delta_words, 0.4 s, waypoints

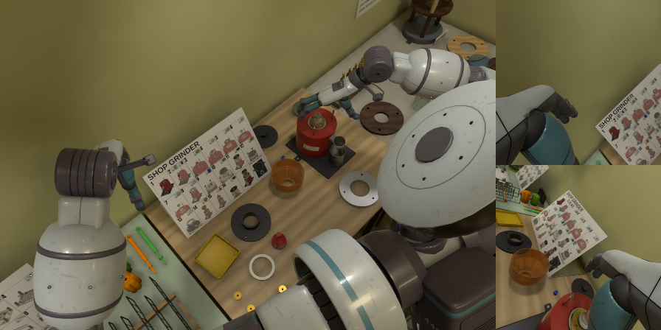R 198 970 788, -3 100 -1, -100 -3 7, 119, tips 22 -37 138, 30 151 139, 6 152 140. L -342 699 411, 0 100 0, 45 0 -89, 119, tips 21 14 152, 30 -130 154, 6 -130 154. Base. Camera 1208, -7 85 53, 100 9 0

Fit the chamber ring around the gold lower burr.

R right 31 down 35 near 61 ccw 17 tipright 1t500505503i500498501m500498500 L right 0 B500500500
